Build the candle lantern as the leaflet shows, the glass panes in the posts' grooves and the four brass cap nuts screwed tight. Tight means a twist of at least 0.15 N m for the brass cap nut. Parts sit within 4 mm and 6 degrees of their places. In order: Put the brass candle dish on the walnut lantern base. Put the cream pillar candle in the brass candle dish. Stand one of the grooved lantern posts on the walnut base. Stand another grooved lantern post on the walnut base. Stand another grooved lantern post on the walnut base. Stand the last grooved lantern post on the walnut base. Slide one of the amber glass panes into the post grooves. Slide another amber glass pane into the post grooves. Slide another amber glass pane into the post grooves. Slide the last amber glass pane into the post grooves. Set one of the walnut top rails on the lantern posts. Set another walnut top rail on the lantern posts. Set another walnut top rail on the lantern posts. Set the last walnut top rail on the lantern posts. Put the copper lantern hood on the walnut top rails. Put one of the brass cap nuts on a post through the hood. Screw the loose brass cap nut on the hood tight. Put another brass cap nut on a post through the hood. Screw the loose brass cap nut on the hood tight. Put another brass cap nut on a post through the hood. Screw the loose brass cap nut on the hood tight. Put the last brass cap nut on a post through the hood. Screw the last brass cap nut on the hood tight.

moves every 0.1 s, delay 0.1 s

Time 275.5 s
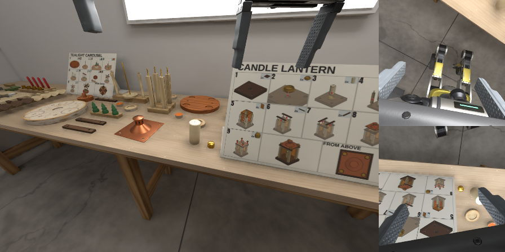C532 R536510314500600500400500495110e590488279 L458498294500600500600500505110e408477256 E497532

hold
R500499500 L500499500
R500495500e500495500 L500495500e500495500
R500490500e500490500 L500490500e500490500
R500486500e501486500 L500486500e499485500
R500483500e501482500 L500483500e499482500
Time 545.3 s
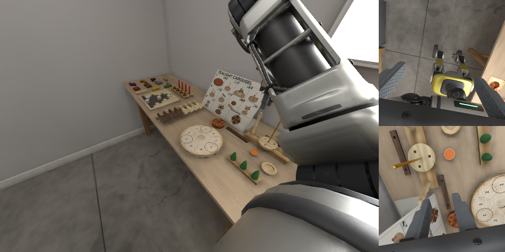C540 R581578377505600501418505443034e529500328 L430494263500600500582500557110e410473203 E465540

R480538530501499500500
R485545523
R490550515502500500500
R494552510
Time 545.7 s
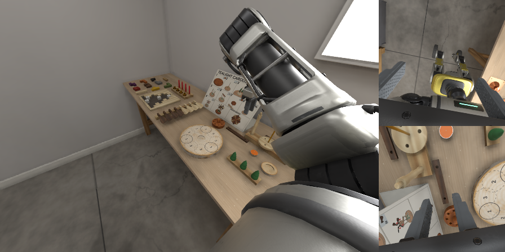C540 R573596387505600502419505442034e529513334 L430494263500600500582500557110e410473203 E465540

R498553505502500499500
R500551502
R500541500
R500529500e508515503
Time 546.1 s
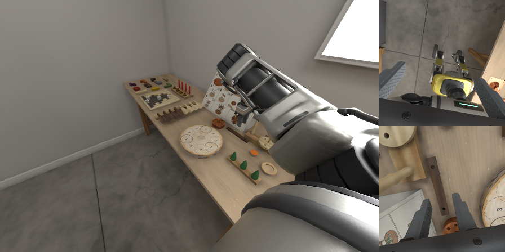C540 R573618388506600504419507442034e531527337 L430494263500600500582500557110e409473203 E465540

R500515500e506507502
Re502503501
R500500500
hold
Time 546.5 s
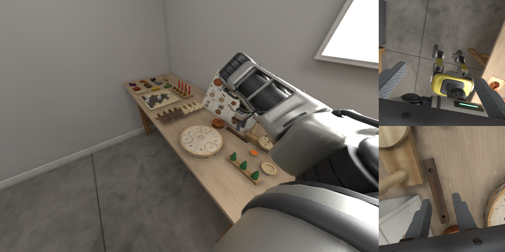C540 R573622388506600504419507442034e532529337 L430494263500600500582500557110e409473203 E465540

hold
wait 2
R500500499
hold
hold
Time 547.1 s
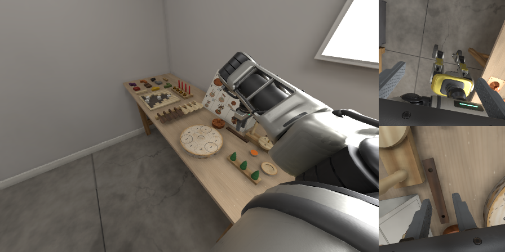C540 R573622388506600504419507442034e532529337 L430494263500600500582500557110e409473203 E465540

hold
R502505508
R503512516
R504523516e513534501
R503530512e513538499
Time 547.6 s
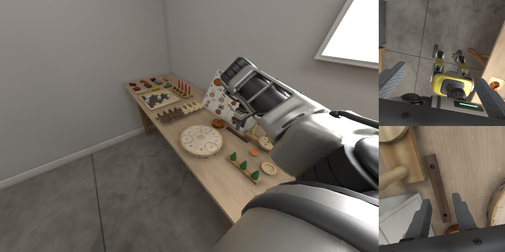C540 R574625393506600504419507442034e536538338 L430494263500600500582500557110e409473203 E465540

R501530506e510534497
R500525502e508526497
R500517500e504517497
R500510500
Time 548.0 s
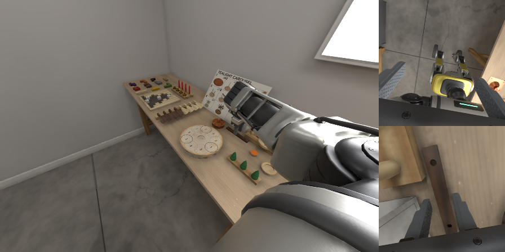C540 R574637395506600503419507442034e540549337 L430494263500600500582500557110e410473203 E465540

R500505500
hold
hold
hold
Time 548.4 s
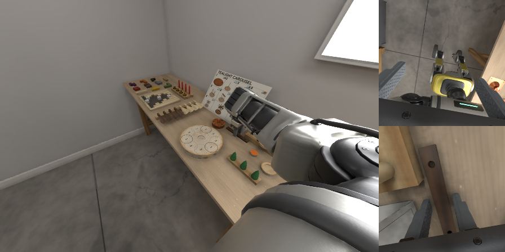C540 R574639395506600504419507442034e540551337 L430494263500600500582500557110e409473203 E465540

R500500500500500500467
hold
hold
hold
R500497500
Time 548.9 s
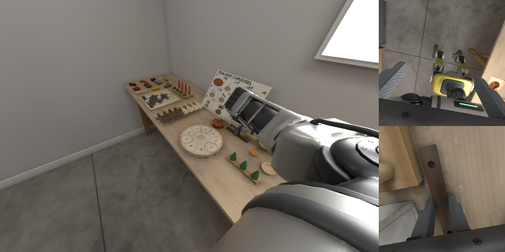C540 R574639395506600504419507442022e540551337 L430494263500600500582500557110e410473203 E465540

R500491500
R500483500
R500474500
R499464500
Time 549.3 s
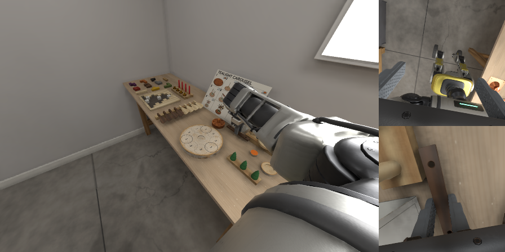C540 R574632395506600504419507442022e537545337 L430494263500600500582500557110e409473203 E465540

R500454500
R500448500
R500446500
R500446500
